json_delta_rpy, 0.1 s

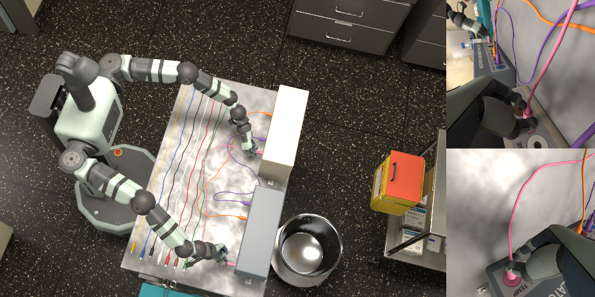R 692 -371 48, 70 -37 -61, -3 84 -54, 0, tips 15 30 105, 14 44 105, 6 38 53, -9 36 47. L 700 131 50, 66 1 -75, -2 100 0, 9, tips 13 -24 104, 13 -55 105, 5 -36 62, -8 -33 55. Base. Camera 714 -696 2026, -7 38 -92, 97 25 2

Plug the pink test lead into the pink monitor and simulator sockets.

{"right": {"position": {"x": 3.3, "y": 1.2, "z": 0.2}}, "left": {"grip": 0.10}, "base": {"forward": -0.3, "left": 0.0, "turn_left": -0.1}}
